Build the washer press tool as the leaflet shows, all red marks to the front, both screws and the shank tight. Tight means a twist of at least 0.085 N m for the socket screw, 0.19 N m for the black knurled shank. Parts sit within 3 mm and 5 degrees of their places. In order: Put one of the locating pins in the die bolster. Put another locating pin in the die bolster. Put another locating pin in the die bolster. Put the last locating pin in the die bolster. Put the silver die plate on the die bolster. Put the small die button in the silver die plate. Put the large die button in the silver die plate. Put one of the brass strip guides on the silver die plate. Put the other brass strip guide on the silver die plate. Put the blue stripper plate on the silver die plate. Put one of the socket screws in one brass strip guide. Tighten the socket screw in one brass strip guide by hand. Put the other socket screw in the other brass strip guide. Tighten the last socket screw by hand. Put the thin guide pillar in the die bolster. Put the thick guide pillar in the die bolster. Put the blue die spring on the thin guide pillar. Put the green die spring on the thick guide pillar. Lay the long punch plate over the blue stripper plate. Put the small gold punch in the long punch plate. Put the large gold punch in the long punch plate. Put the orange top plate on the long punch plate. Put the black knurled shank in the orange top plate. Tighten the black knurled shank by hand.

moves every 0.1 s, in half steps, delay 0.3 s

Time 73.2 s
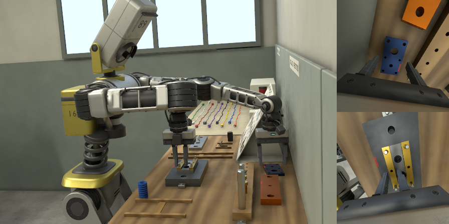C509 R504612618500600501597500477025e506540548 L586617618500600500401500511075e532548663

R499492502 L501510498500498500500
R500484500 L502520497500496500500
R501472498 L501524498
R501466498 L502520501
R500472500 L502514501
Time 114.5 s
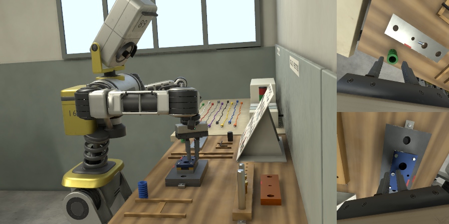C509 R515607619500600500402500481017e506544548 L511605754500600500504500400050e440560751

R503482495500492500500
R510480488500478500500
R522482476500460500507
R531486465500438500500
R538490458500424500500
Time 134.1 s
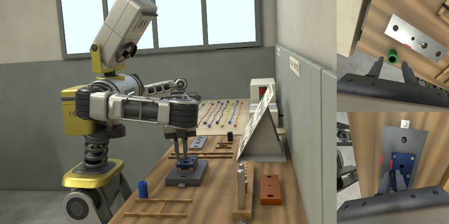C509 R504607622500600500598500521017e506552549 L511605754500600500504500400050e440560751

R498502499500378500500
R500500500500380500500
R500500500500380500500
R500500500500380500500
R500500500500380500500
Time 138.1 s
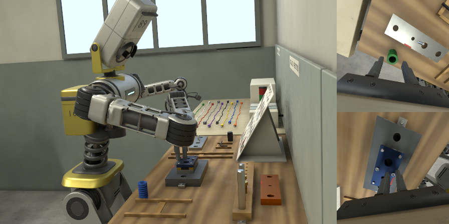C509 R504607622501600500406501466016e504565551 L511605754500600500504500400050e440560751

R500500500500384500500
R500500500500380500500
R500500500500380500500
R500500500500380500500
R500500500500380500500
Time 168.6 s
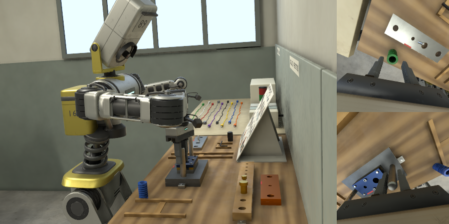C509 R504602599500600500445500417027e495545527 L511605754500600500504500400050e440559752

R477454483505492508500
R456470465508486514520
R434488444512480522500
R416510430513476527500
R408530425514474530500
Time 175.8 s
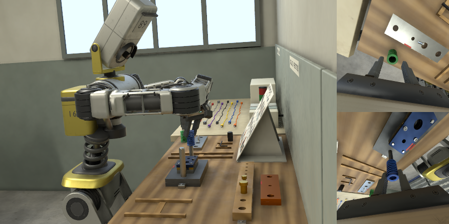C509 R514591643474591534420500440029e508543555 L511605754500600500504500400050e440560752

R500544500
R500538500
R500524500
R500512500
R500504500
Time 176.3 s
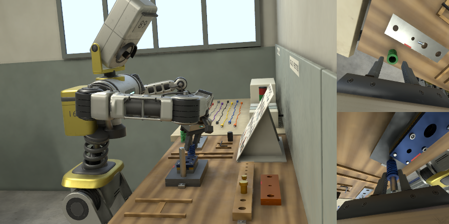C509 R513604643475591534420500440029e508550555 L511605754500600500504500400050e440560752

hold
hold
R500504500500502500510
R500504500500502500508
hold
hold
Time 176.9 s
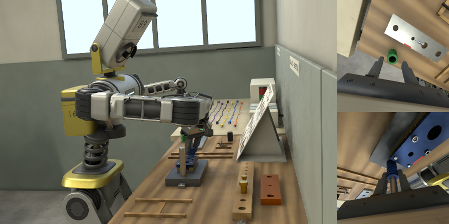C509 R513606643475591534420500440032e508552555 L511605754500600500504500400050e440560752

R500492500 L500506500
R500482500 L497516501
R500466500 L496528502
R500454500 L497536501
R501454498 L500532500
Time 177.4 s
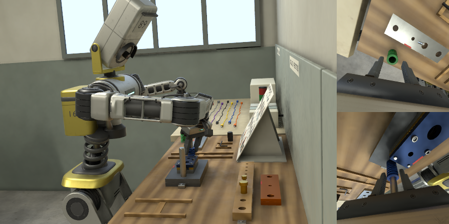C509 R513606643475591534419500441037e508552555 L512606754500600500504500400050e440560752

R500464500 L500518500
R500480500 L500508500e499508497
hold
hold
hold
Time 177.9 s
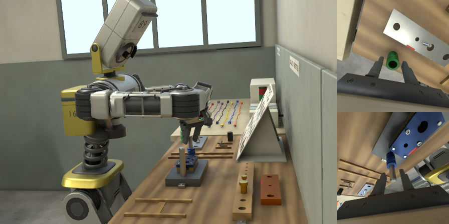C509 R513596643475591534419500441037e508547554 L511613754500600500504500400050e439560751

R500500500 L500500500500500500460
L500500500500500500460
L500500500500500500462
hold
hold
hold
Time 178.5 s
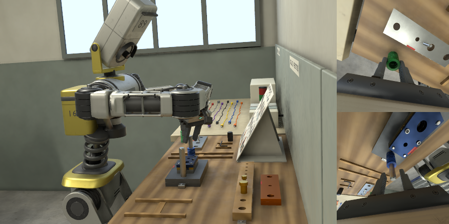C509 R513595643475591534419500441037e508546554 L511613754500600500504500400033e439561751

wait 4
R509472482498494499500 L500488500
R520446458495488497500 L501478498
R533450429491482492500 L506468480500506500500
R542474408488476490500 L512462458500514500500
R550494395488472490500 L521458430500526500500e528496508
R554508390487472487500 L526456407500532500500e545490512
R553518387488470485500 L526456391499538502500e557482515
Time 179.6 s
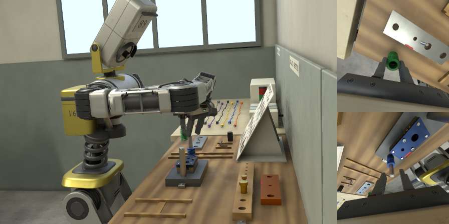C509 R517587634475593529424500435037e507541551 L511610753500600500503500400033e439560751

R553526387488470485493 L524456385499540502500e569474515
R555534388488470485500 L523456382500542500500e580468513
R556538389491470485500 L520458382500542500500e590464507
R556538389492470483500 L517456380497542501500e600456500
R555538391492472483500 L514456381497542501500
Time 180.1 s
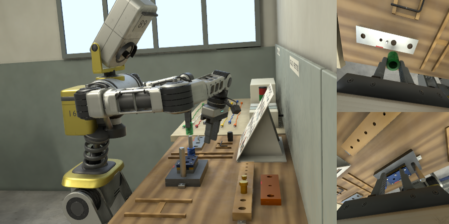C509 R531589605482597513444500417037e502539538 L518598728500600500473500404033e452556755

R552536400494474484500 L510458381500544500500
R546534413495476485500 L508460379500544500500
R535530434496480488500 L506462378497544501500
R522524457498488492500 L502466378497544501500e607426436
R510514480 L496468379498544499500
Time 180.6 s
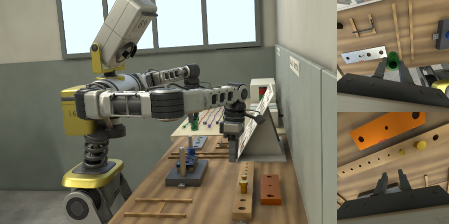C509 R546599576494600502468500405030e495542528 L522587697500600501438501422033e479543753

R502504494499498497500 L494472380498544499500
L490480378497544501500
L487486378497544501500
L485490379497546501500e564460384
L479494380498546499500
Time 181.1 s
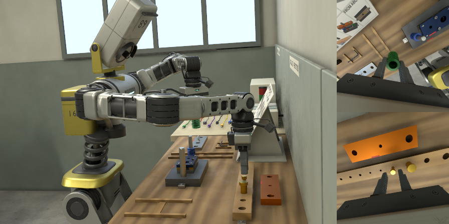C509 R551605566500600500477500403030e492544524 L521578665500600501412501453033e508524735

L475498380498546499500
L472502380497546501500
L468502383497546501500
L464504385497544501500e512496377
L463506394497540501500e502498385
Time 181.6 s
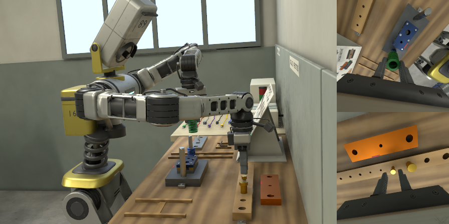C509 R551605566501600500478500403030e492544524 L516576633500600501400500494033e525515704

L467506406497536501500
L476506430498528499500
L483506456498518499500
L492506479
L500506493
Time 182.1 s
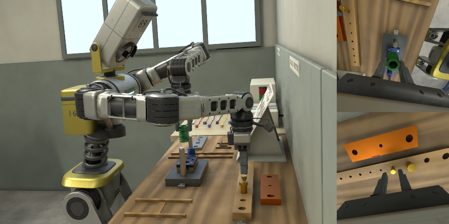C509 R551604566501600500478500403030e492544524 L507578605500600501405500532033e528515673

hold
hold
L500500500
hold
hold
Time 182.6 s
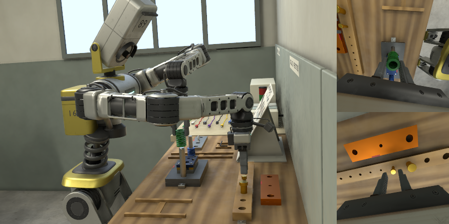C509 R551605566501600500478500403030e492544524 L504579599500600500408500539033e527516667

L501504503
L501508503
L502510501
L500508500
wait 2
L500500500
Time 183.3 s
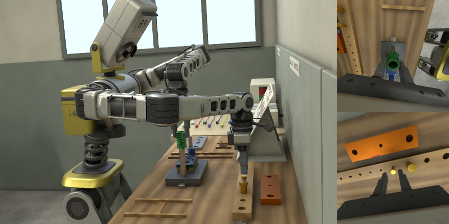C509 R551605566501600500478500403030e492544524 L505581599500600500408500539033e528517667

hold
L500502500
L500512500
L500526500502502501500
L500540500
L500548500500500500500
L500552500
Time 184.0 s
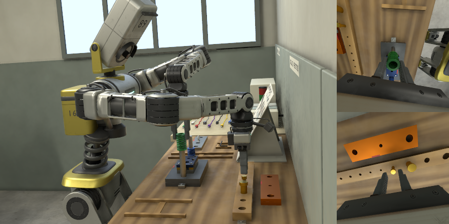C509 R551605566501600500478500403030e492544524 L505584599500600500408500539033e528518667

L500552500
L500552500
L500550500
L500544500
L500536500
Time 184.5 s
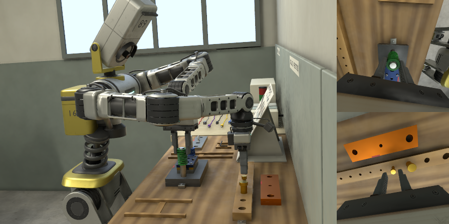C509 R551605566501600500478500403030e492544524 L504597599500600501408500540033e529524664

L500524500
L500512500
hold
hold
L500504500500500500510
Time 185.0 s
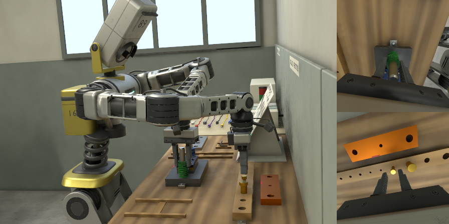C509 R551605566501600500478500403030e492544524 L504607599500600500408500540033e530530663

L500504500500500500508
L500502500
hold
L500488500
L500468500
L502458511
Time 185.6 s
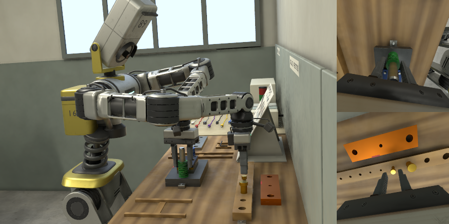C509 R551605566501600500478500403030e492544524 L504607599500600500408500540041e530530663

L506464532
L510474559500498500533e505474560
L515482588500496500500
L518488609500494500500
L521494620
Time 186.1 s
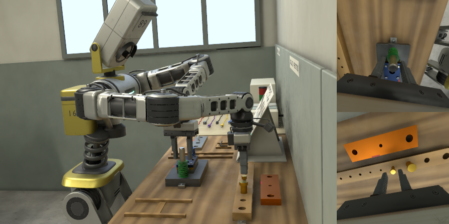C509 R551605566501600500478500403030e492544524 L505600602500600500408500540041e531526667

L520498622502496501500
L522502623502494501500e468504636
L522506623e454508636
L520508624500496500500
L520510624501494498500
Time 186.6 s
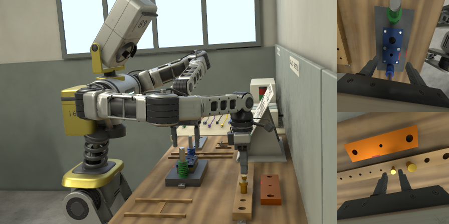C509 R551605566501600500478500403030e492544524 L510597630500600500407500536074e530524697

L520514624503494499500
L520516624502496501500
L522518625502496501500
L522518625503494499500
L522520625503494499500
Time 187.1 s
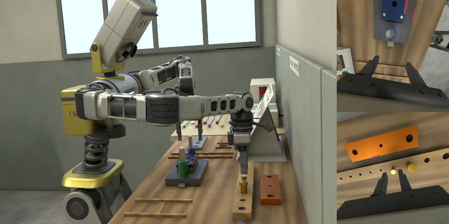C509 R551605566501600500478500403030e492544524 L515599663500600499405501531074e511530734

L522520625502496501500
L524520627502496501500
L524522627503496499500e411540512
L524522627503494499500e425538507
L520520622e445526501
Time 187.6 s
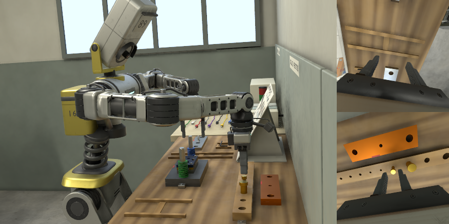C509 R551605566501600500478500403030e492544524 L521604695500600499404500527074e478545754

L519520612502496501500e462516500
L516518591503496499500
L512516562
L508514536
L503514514500498500500
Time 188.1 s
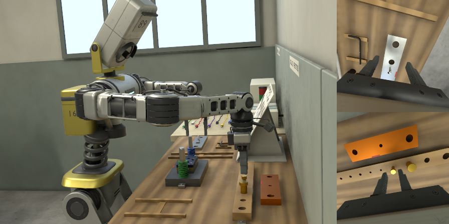C509 R551604566501600500478500403030e492544524 L526609727500600500403500523074e459553755

L501510503
hold
hold
hold
L502510501
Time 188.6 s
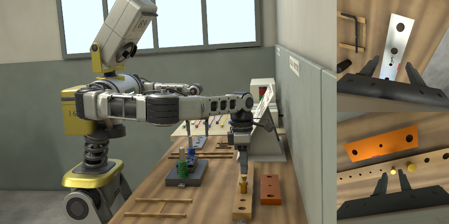C509 R551605566501600500478500403030e492544524 L527613736500600500402500521074e458553755

L503524502
L502538501
L502542501
L500530500
L500514500
L500504500
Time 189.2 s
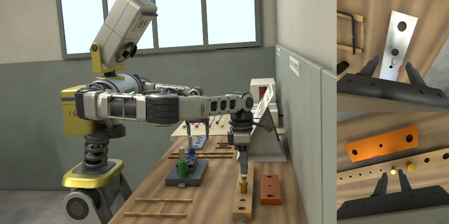C509 R551605566501600500478500403030e492544524 L528618736500600500402500521074e459552755

hold
L500500500500502500460
L500500500500502500460
L500500500500500500460
hold
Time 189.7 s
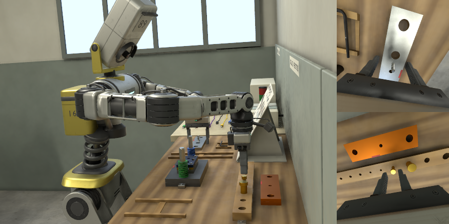C509 R551605566501600500478500403030e492544524 L528622736500600500402500521074e460552756

hold
L500500500500500500460
L500500500500500500490
L500500500500500500490
L500500500500500500490
